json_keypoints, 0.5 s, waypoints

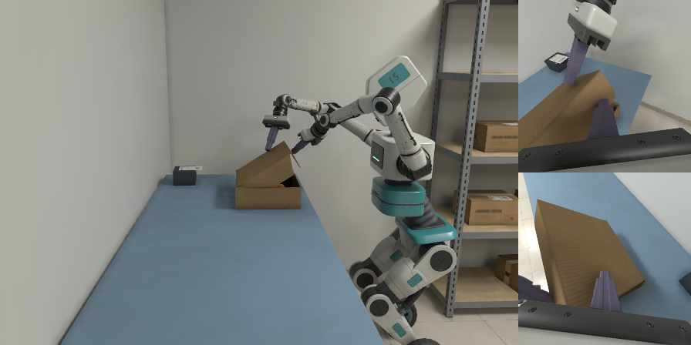R 629 -103 213, 31 50 -81, 86 -52 1, 0. L 506 -91 204, 49 -61 -62, -78 -63 0, 0. Base. Camera 712 2005 611, -2 -97 -24, -100 2 0
{"right": {"points": [592.3, -163.9, 309.8, 620.9, -98.3, 213.0, 638.0, -108.6, 213.1]}, "left": {"points": [447.2, -17.4, 278.3, 498.3, -96.8, 203.6, 513.8, -84.2, 203.5]}, "base": [0.0, 0.0, 0.000]}

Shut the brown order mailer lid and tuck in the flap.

{"right": {"points": [584.4, -163.8, 299.4, 611.1, -97.8, 202.1, 630.3, -109.3, 202.1]}, "left": {"points": [445.4, -17.4, 263.0, 495.3, -98.0, 188.3, 513.9, -82.8, 188.3]}}
